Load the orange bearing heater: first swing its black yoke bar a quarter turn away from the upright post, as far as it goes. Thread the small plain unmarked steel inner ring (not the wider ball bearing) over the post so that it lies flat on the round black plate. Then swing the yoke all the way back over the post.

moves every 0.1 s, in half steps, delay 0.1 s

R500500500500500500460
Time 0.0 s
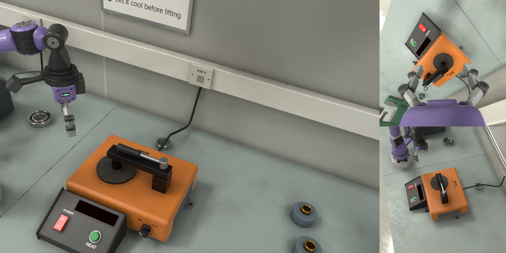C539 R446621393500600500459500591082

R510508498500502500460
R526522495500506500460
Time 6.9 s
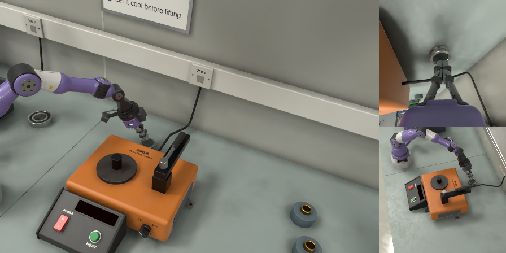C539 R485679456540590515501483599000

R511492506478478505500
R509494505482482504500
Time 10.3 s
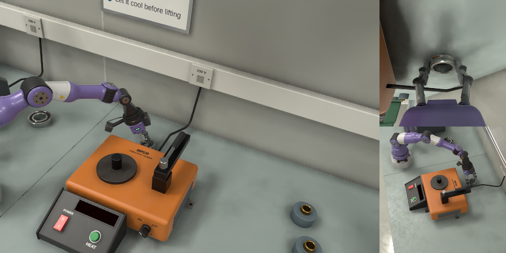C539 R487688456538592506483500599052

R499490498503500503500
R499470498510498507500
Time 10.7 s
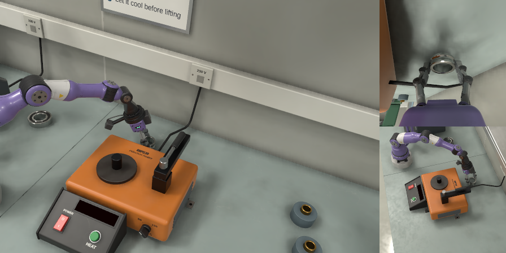C539 R487683456535593511482495598051

R489406470512498508500
R486404454
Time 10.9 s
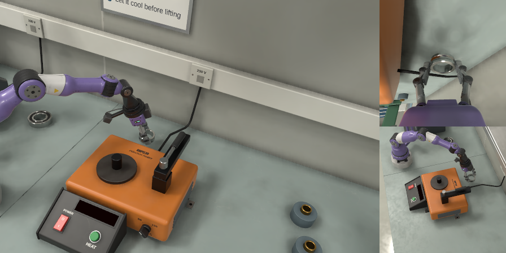C539 R486674453532593517481489598051

R482410442499500498500
R478418433497500497500
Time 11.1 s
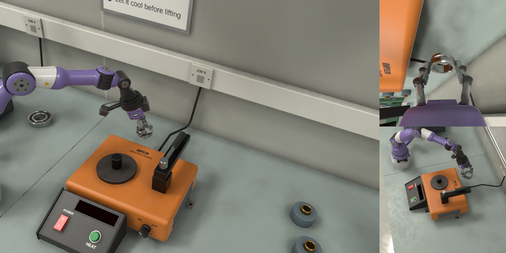C539 R484663448531593518481487597051

R476426423495500498500
R474436415494500496500
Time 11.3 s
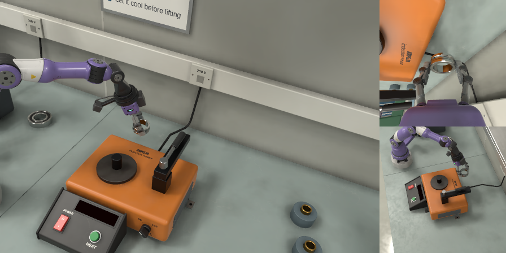C539 R482655440533593517481489597051

R472450409492502497500
R470462404492502497500
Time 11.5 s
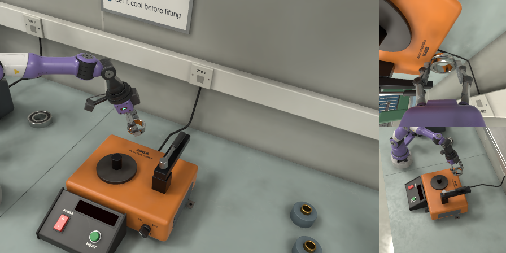C539 R479648431534593515481491598051

R470478400490502498500
R471496401490502498500
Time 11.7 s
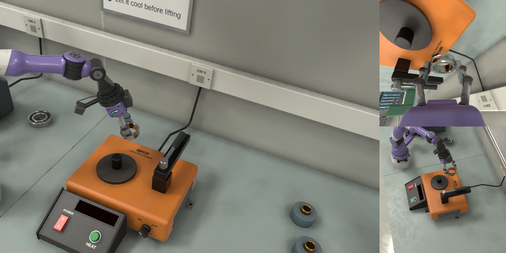C539 R476645420536592513481494598051

R473510418490502498500
R482516440493502499500
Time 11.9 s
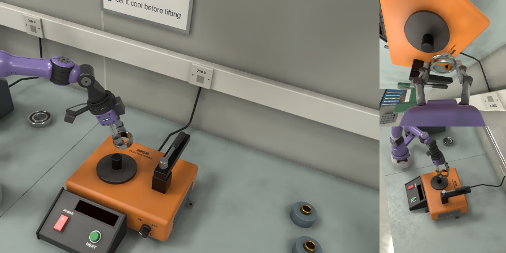C539 R472645410537592510482497598051

R489512466
R496506486496500502500
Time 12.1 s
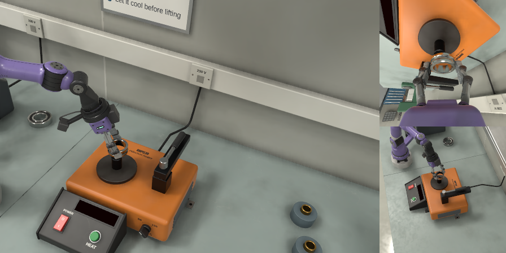C539 R471647404537593508482499598051

hold
hold
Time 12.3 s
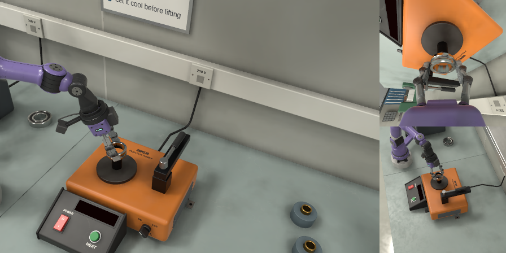C539 R470647403536593507482500598051

hold
R500514500
R500532500
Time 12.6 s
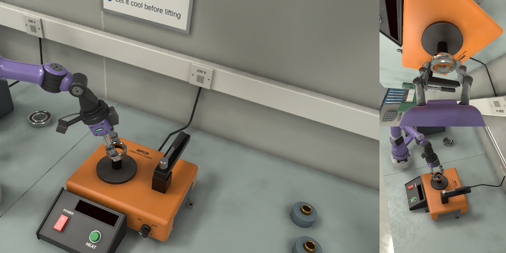C539 R470647403536593506482500598051

R498544501
R498546501
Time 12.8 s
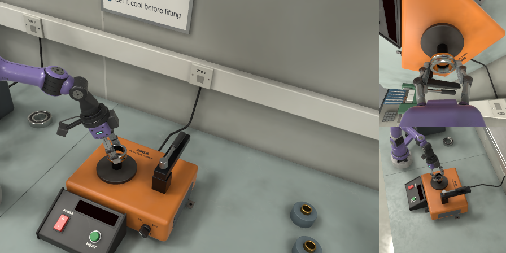C539 R471651404536593506482500598051

R500536500
R499522498
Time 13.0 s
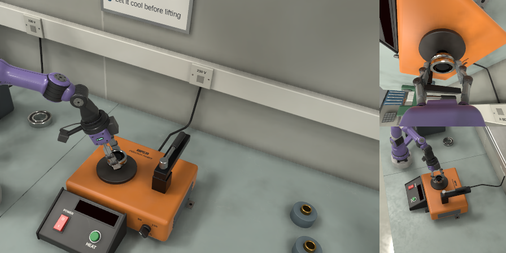C539 R470656404536593506482500598051

R499514498
R500510500
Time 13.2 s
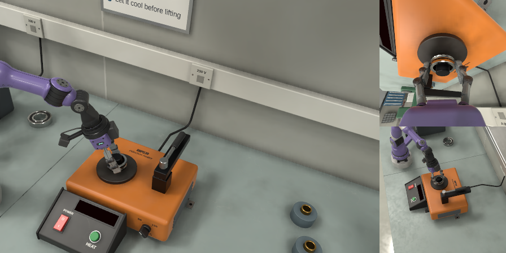C539 R470659403536593506482500598051

hold
R500504500500500500500
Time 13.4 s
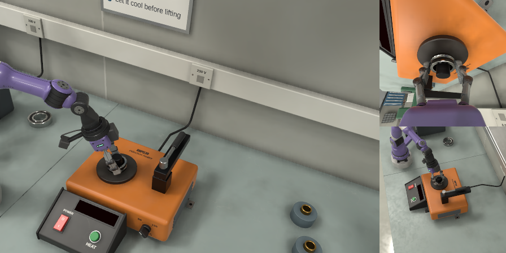C539 R470660403537593506482500598051

hold
hold
R500500500
hold
hold
hold
R500500500500500500513
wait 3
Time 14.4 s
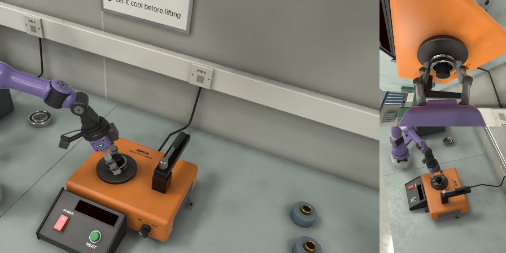C539 R470660403537593506482500598051

hold
hold
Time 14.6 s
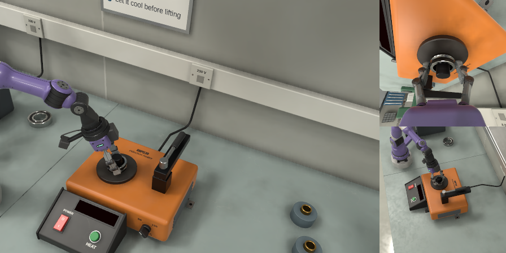C539 R470660403537593506482500598060

R500498500
R500482500
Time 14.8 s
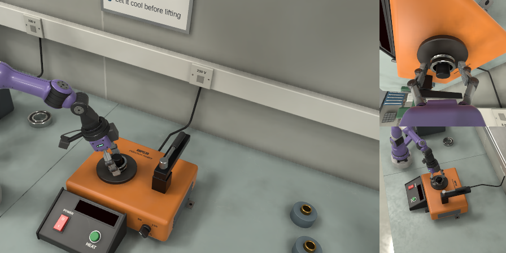C539 R470660403537593506482500598064

R500460500
R500446500
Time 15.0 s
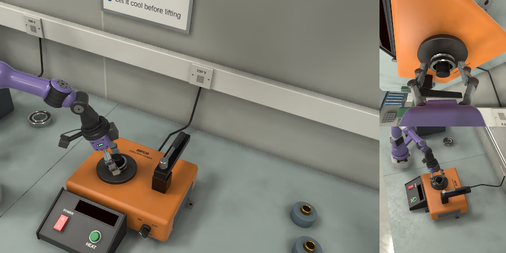C539 R470658403537593506482500598064

R500444500
R500462500
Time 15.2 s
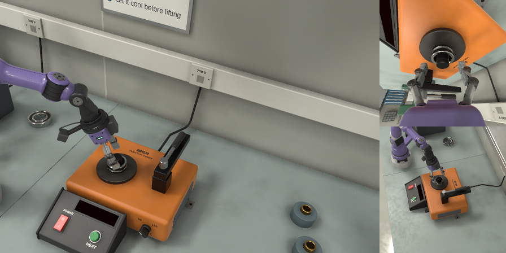C539 R470652403537593506482500598064

R500486500
hold
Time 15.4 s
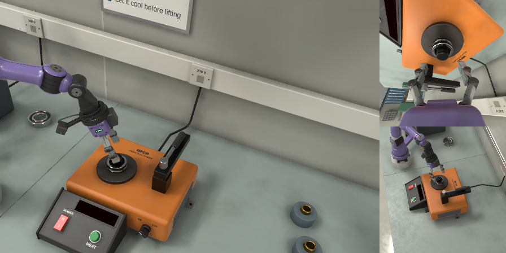C539 R470648403537593506482500598064

hold
R512488501501500497460
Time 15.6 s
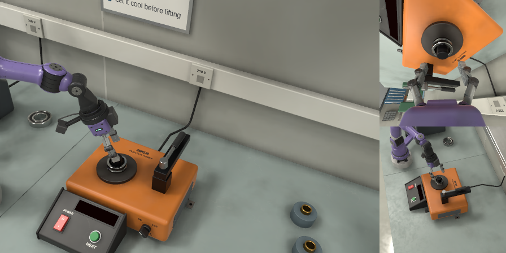C539 R470647403537593506482500598064

R526474504501500493460
R545456506501498488460
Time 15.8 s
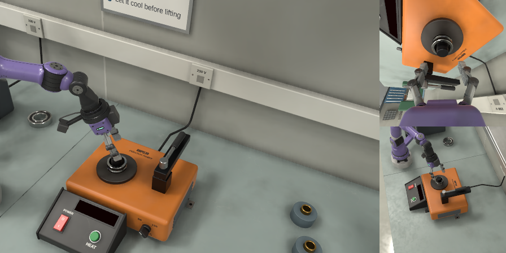C539 R472645404538592507482500598064

R563440509501498484500
R575432510502498479500
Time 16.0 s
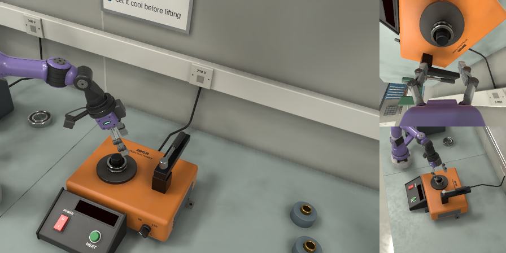C539 R478640404542590508482500598064

R579434510502498479500
R581448509500498480500
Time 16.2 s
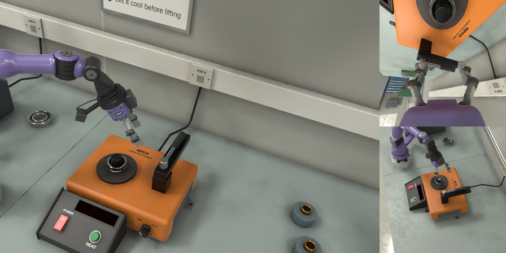C539 R486632406549587508481501598062

R581462509501496482460
R575482510501498484466
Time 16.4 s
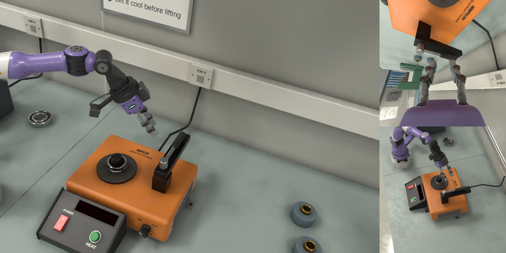C539 R495627407554584509480503598020

R568504509501498484500
R561526509501498484500
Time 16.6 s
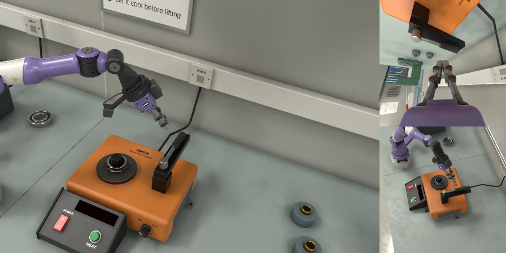C539 R503626407558581510480503598000

R559542508501498484500
R556560507500498487500
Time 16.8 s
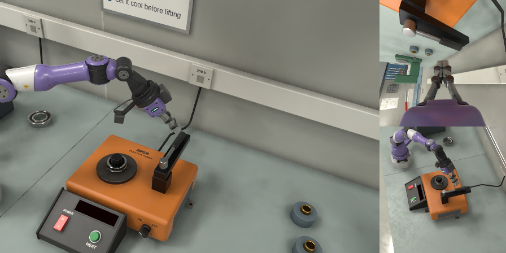C539 R509630408562578510479504598000

R550572508
R536562506500500496500
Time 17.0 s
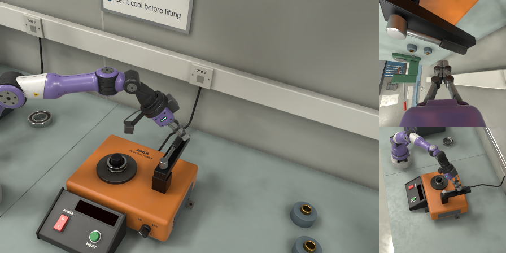C539 R515637409565575511478505598000

R522542505501500497500
R500522509501500502500
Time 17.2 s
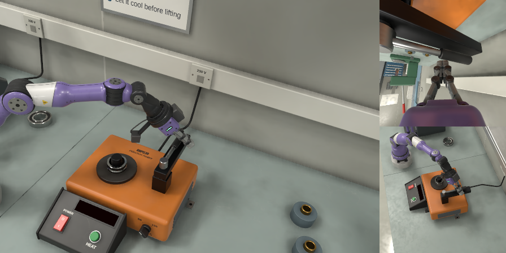C539 R519643410566575511479505598000

R481508515500500504500
R464502523499500512500
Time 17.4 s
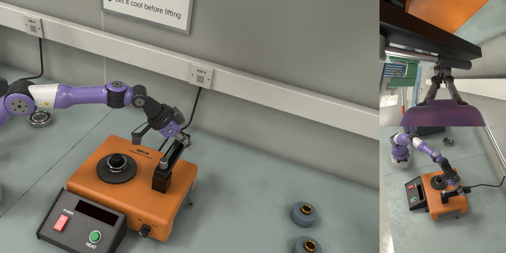C539 R518645411565575511479504598000

R453502526498500521500
R435506527496498530500
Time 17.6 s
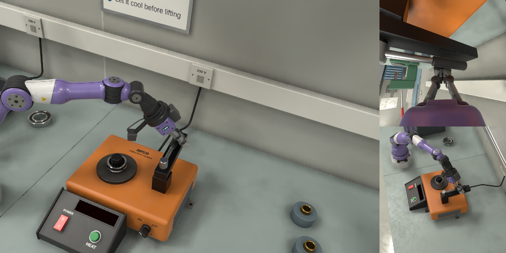C539 R514644413561578510479504598000

R425512523496498535500
R421518514495498537500
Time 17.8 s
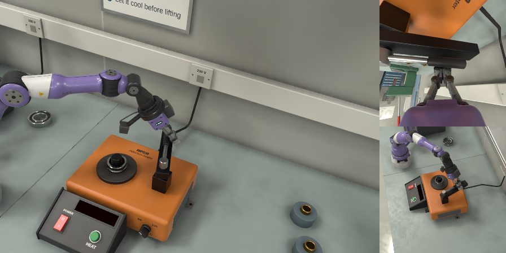C539 R507645415552585509478503598000

R421522501493498538500
R425520486493498538500
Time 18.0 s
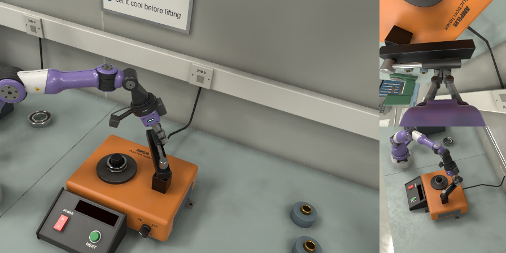C539 R499646416541591508477501597000

R429522475493500538500
R438522469494500536500
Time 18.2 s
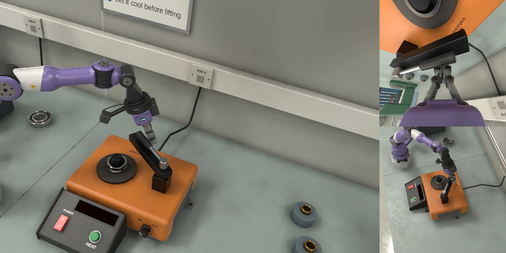C539 R492646414530595506477501597000

R447520465495500533500
R461520472496502526500
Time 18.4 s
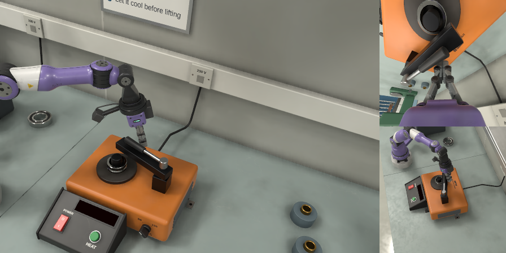C539 R486646411520598504476501597000

R473520479496502520500
R480518485499502516500
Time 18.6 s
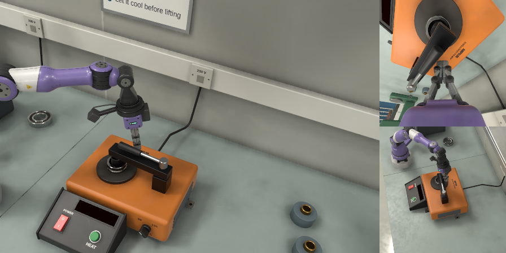C539 R483646408513599502477501597000

R489512490500502509500
hold
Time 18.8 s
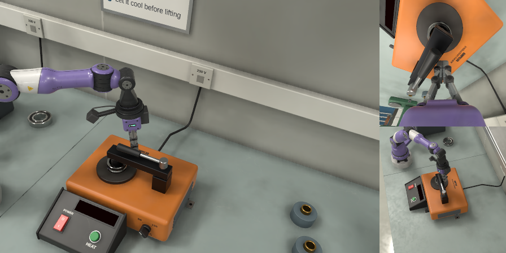C539 R482648407509600502476500597000

hold
R497502503
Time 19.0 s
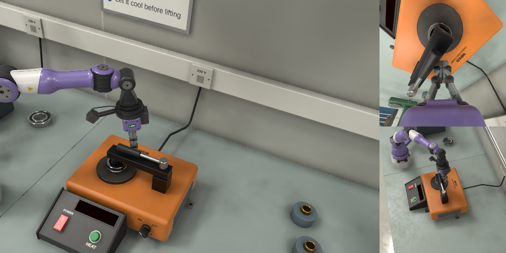C539 R482648407509600502476500597000

R502496514
R506490524
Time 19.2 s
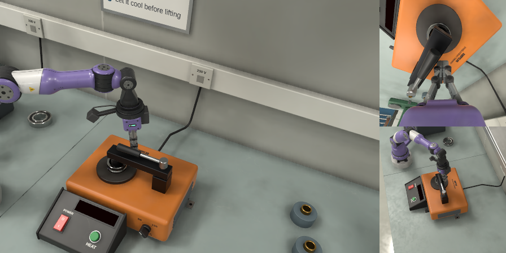C539 R482648408508600502477500597000

R510488526
R507494516
